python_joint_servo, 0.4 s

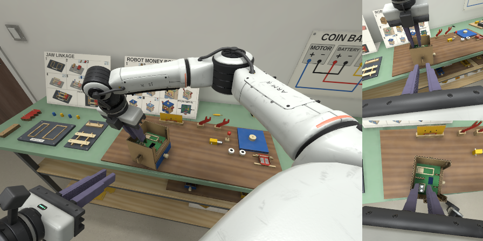R joints 91 26 -95 83 -103 94 120, 552 -188 140, 14 -27 -95, -89 -45 0, 22. L joints 53 44 -75 124 -139 35 24, 447 -41 160, 43 -78 -46, -88 -48 0, 20. Torso joints 380. Base. Head -39 40. Camera 136 -53 558, 60 -48 -64, -63 -78 0
right.servo_j([1.595, 0.449, -1.664, 1.448, -1.803, 1.649, 2.095])
right.gripper.move(0.022)
left.servo_j([0.922, 0.773, -1.302, 2.159, -2.431, 0.603, 0.420])
left.gripper.move(0.020)
torso.move(0.380)
base.move(0.000, 0.000, 0.000)
head.move(-0.676, 0.700)

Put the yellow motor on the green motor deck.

right.servo_j([1.600, 0.570, -1.640, 1.587, -1.766, 1.713, 2.326])
left.servo_j([0.922, 0.773, -1.302, 2.159, -2.432, 0.604, 0.421])
